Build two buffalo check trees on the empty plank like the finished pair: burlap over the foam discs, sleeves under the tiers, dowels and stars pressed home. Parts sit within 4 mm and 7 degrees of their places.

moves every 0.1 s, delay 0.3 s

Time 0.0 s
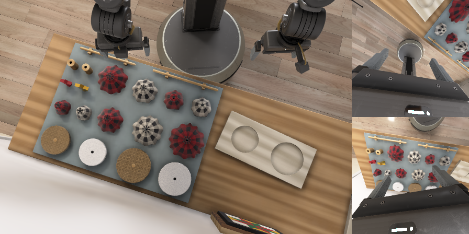C581 R469717331500600500600500505110e427634377 L576716329500600500400500495110e616618377

hold
R500497500 L500497500
R500491500e500491500 L500491500e500491500
R500482500e500482500 L500482500e500482500
R500475501e500476500 L500475501e500476500
R500472501e501475502 L500472501e500475502
R501474501e501476501 L500473500e500476502
R500476500e501477500 L500476500e500477501
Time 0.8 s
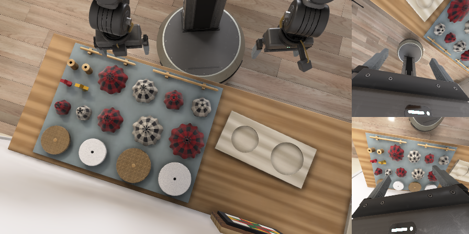C581 R469712331500600500600500505110e427630378 L576711328500600500400500495110e616615377

R500479500e500478500 L500479500e500478500
R500481499e499479499 L500482500e500479498
R500489500e499485497 L500489500e500484496
hold
hold
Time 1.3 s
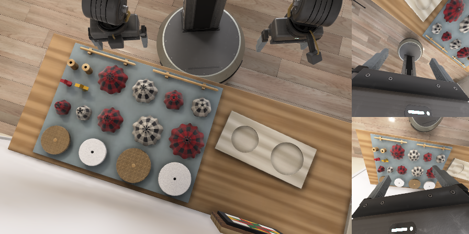C581 R469700331500600500600500505110e427618378 L576698329500600500400500495110e616603378

hold
hold
hold
B501500502
B504500513
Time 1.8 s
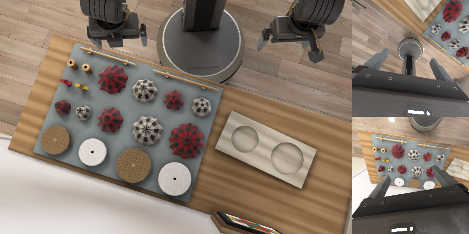C581 R469698331500600500600500505110e427615377 L576697328500600500400500495110e616599377

B510500530
R502500498 L502500498 B516501547
R504500496 L504501497 B519501553
B516501548
B511500532
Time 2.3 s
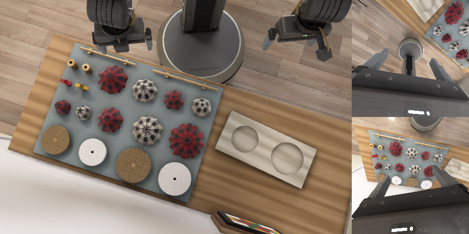C581 R474698326501600500599499510110e429615371 L581696329500600500401500490110e618599378

hold
R494498507
R494499505
hold
L502501497
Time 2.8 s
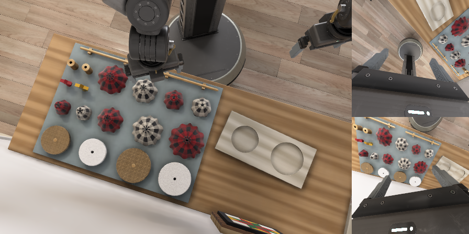C581 R491698310500600500597500522110e441614349 L597697326500600500403500477110e627599382

hold
hold
hold
hold
hold
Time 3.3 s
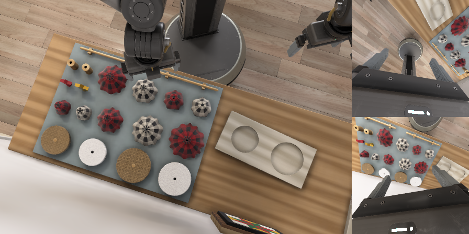C581 R490698311500600500598500522110e440614350 L596697326500600500402500478110e627599382

hold
R501500499
R499499499499499500500
R494499498498498500500
R489498496497496499500
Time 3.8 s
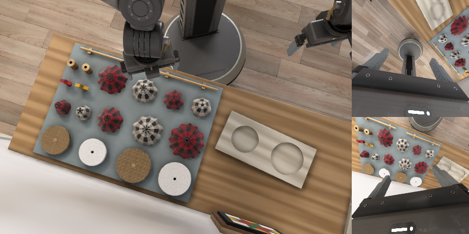C581 R490698311500600500598500522110e440614350 L596696327500600500402500478110e627599382

R485498494496494499500e490500511
R482497492495493499500e488499514
R479497491494491499500e485501516
R475496491493490499500e481503518
R471497491492488500500e479505520
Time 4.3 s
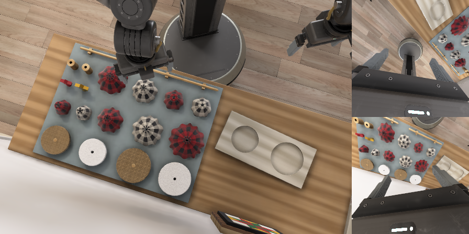C581 R485697309502600495596500528110e437615352 L596696327500600500402500478110e627599382

R468498491491487500500e477507522
R465500491491485501500e475510524
R464501491490484501500e474512525
R463503492489482502500e473516525
R462506493489481503500e472519526
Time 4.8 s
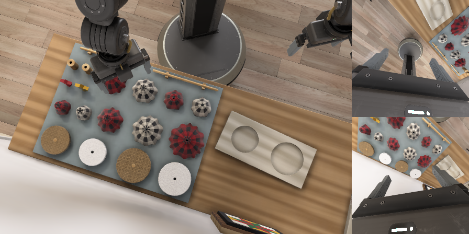C581 R471696305505598483588504547110e428617362 L596696327500600500402500478110e627599382

R463510494489480505500e474522524
R465513495489478506500e474525523
R467516495488477507500e474529522
R470520495488476508500e475533519
R475524495489475509500e476536516
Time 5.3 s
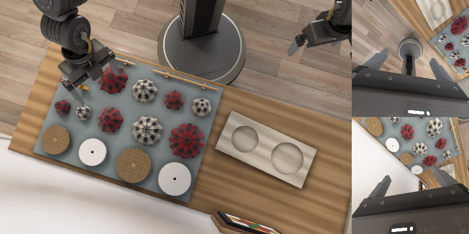C581 R453699301509594467568518571110e414626374 L596696327500600500402500478110e627599382

R480527494489473510500e479538512
R486529493489472512500e482539507
R492531492489472513500e484540504
R499532491489471514500e487541499
R505533489489470515500e489542495
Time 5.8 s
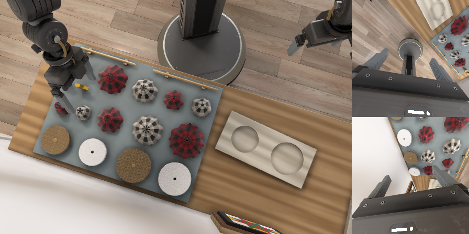C581 R440711298514588454527541587110e402643384 L596696327500600500402500478110e627599382

R511531488488469516500e493540491
R516529487488469517500e496538487
R520528486488469519500e498535484
R524525485489469519500e500532480
R527522485489469520500e503528478
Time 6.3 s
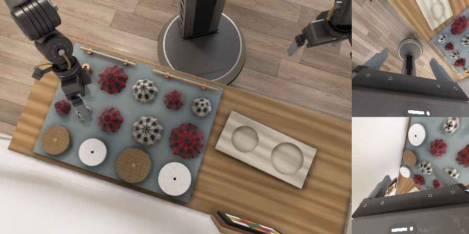C581 R441727293519582446471558576110e395663383 L596696327500600500402500478110e627599382

R529518485488470520500
R530517486488471520500
R529513486489472520500e508517476 Le500500499
R529510487489473520500e509513475
R529506487489474520500e510508474
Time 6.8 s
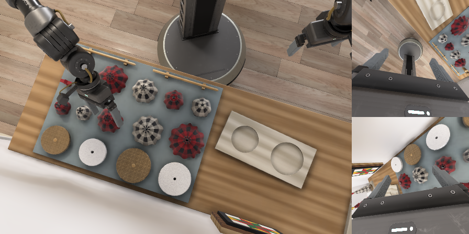C581 R454738285522577440421550535110e396679373 L596696327500600500402500478110e627599382

R528506489490475520500e511508475
R523503490490479518500e509505480
R521502491491481517500e508503481
R518501492492483515500e508501483
R515501493493485514500e507500485
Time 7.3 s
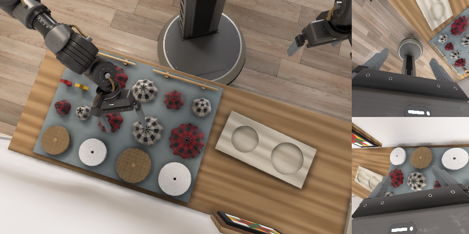C581 R468742279524574437403521488110e401686360 L596696327500600500402500478110e627599382

R513500495494487512500e505500488
R511499496495490510500e505497489
R508499497496492507500
R505499498497495505500
hold
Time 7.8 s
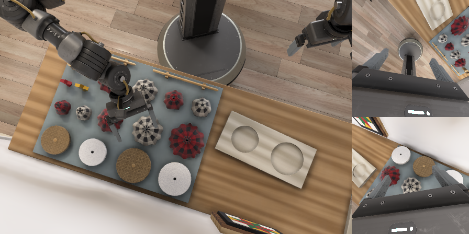C581 R476743275523572434408494461110e405686352 L596696327500600500402500478110e627599381

R501500500500499501500
hold
hold
R500502499500500500460
R498512494500497500460
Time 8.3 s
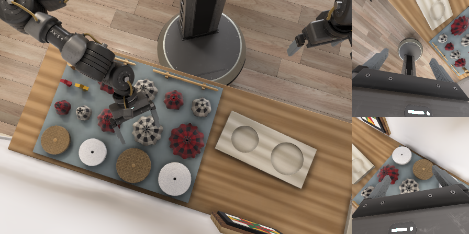C581 R478743274523571433412487455110e406686349 L596696327500600500402500478110e627599382

R494524488500494500460
R490536483500491500474
R489543480499489500500
R488546478499488500500
R489544479499489500500
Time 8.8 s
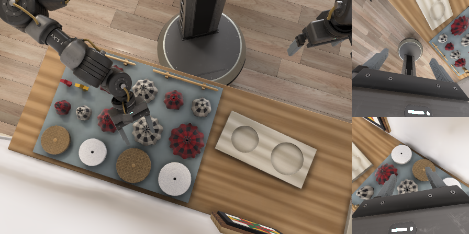C581 R477749271527571435414487450070e406688350 L596696327500600500402500478110e627599382

R491538482500490500500
R493529487500492500500
R496515493
R498506498
hold
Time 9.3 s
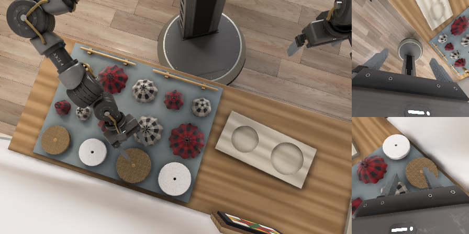C581 R472770261538571441425487435065e408696348 L596696327500600500402500478110e627599382

hold
hold
hold
R504508495
R508517490e511508487
R511524488e515511483
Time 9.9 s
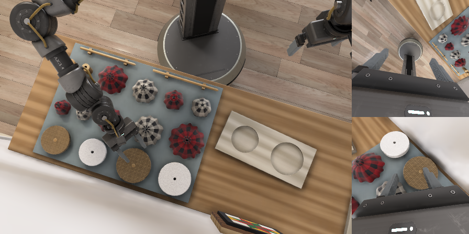C581 R471773260540571441426486434065e409697347 L596696327500600500402500478110e627599382

R510525488
R507524493
R503519497
R500510500
hold
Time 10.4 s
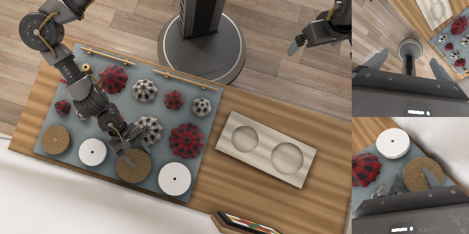C581 R474781256540571442426487434065e414701342 L596696327500600500402500478110e627599382

hold
hold
R500500500
hold
hold
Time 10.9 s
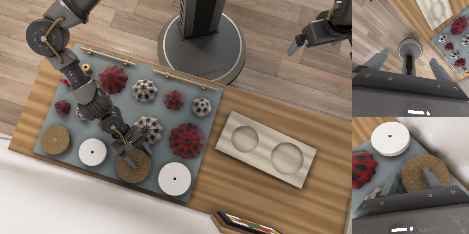C581 R475786255540571441426486434065e416704340 L596696327500600500402500478110e627599382

hold
R500501500
R500503500500500499500
R500505500
R500506500
R500500500
hold
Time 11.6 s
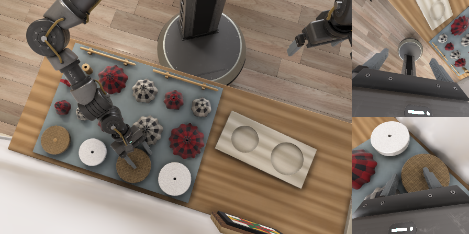C581 R475787255540571442426487434065e416705340 L596696327500600500402500478110e627599382

hold
hold
hold
hold
R500500500500500500497
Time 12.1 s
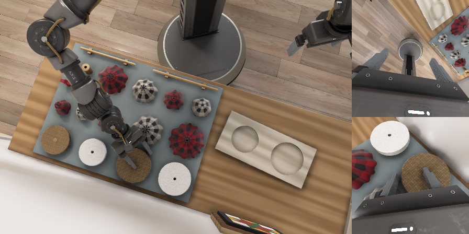C581 R475787255540570441426487434065e416705340 L596696327500600500402500478110e627599382

R500500500500500500496
hold
hold
R500500500500500500497
hold
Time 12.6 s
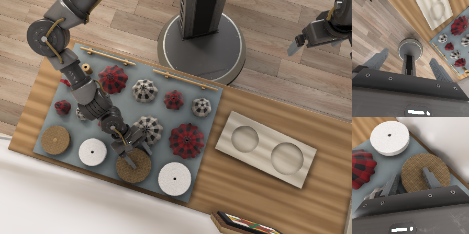C581 R475787255540570441426487434062e416705340 L596696327500600500402500478110e627599382

R500500500500500500497
hold
hold
hold
R502486500
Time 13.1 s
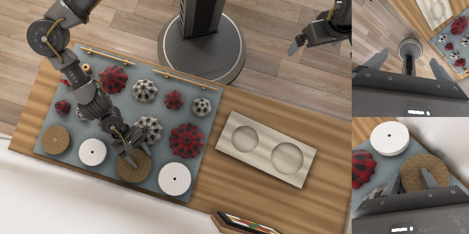C581 R475787255540570441426487434057e416705340 L596696327500600500402500478110e627599382

R506474498
R520470491500499500500
R533479486
R538487484
R531495486500500501500
R518499492
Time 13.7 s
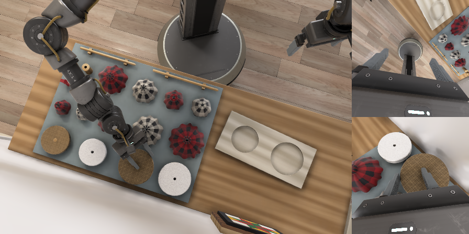C581 R480778253541570442427487433057e416702340 L596696327500600500402500478110e627599382

R506499497
hold
hold
hold
hold
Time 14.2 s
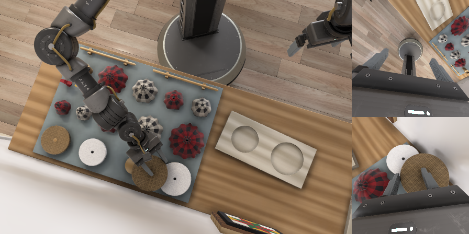C581 R490776248540571442427486433057e423703332 L596696327500600500402500478110e627599382

hold
hold
hold
R510501497
R522502494
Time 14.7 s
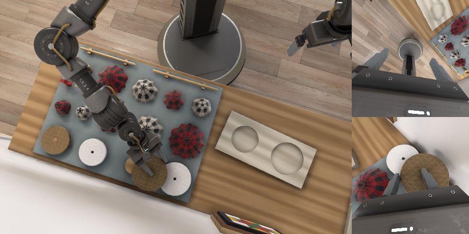C581 R490776248540571442427486433057e423703332 L596696327500600500402500478110e627599382

R533503492
R536504491
R537504491
R534504491
R526506494
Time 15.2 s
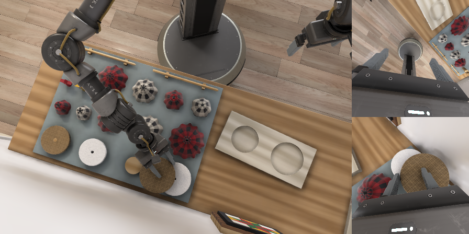C581 R499777246540571442427486433057e428705329 L596696327500600500402500478110e627599382

R517509496
R507507499
hold
hold
hold
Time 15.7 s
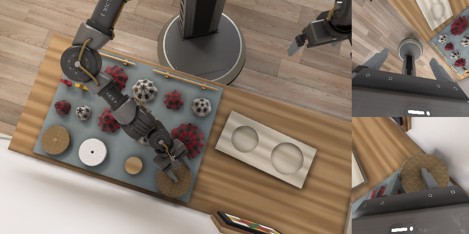C581 R512781242540571442427486433057e439709322 L596696327500600500402500478110e627599382

hold
R501501500
hold
R501503500
R500504500
R500506500
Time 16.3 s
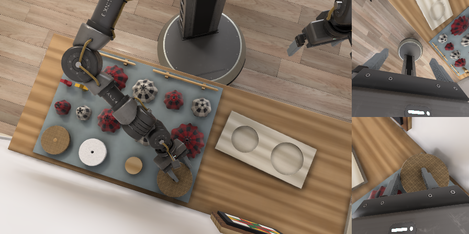C581 R512781242540571442427486433057e440709322 L596696327500600500402500478110e627599382

R500506500
R500506500
R500506500
R500505500
R500506500
